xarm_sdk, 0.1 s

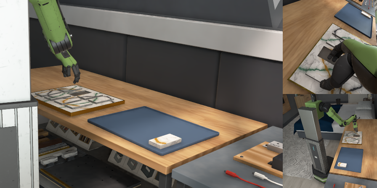R 443 -439 79, 22 -11 -97, -92 -37 -16, 63, tips 15 8 124, 23 85 126, 6 87 126, -10 40 65. Base. Camera -1332 156 518, 84 -47 -26, -47 -88 5
arm.set_servo_cartesian([443.2, -438.7, 78.8, -170.5, -10.6, -69.9])
arm.set_gripper_position(558)
arm.move_thumb(15.5, 8.0, 124.3)
arm.move_index(23.4, 85.2, 125.5)
arm.move_middle(6.0, 86.8, 125.7)
arm.move_ring(-9.8, 40.5, 65.2)
base.move(0.0, 0.0, 0.0)

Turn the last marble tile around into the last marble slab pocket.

arm.set_servo_cartesian([428.7, -463.0, 94.6, -170.3, -15.0, -61.0])
arm.set_gripper_position(557)
arm.move_thumb(15.4, 8.0, 124.2)
arm.move_index(23.4, 85.1, 125.5)
arm.move_middle(6.1, 86.2, 125.7)
arm.move_ring(-9.9, 40.9, 64.9)
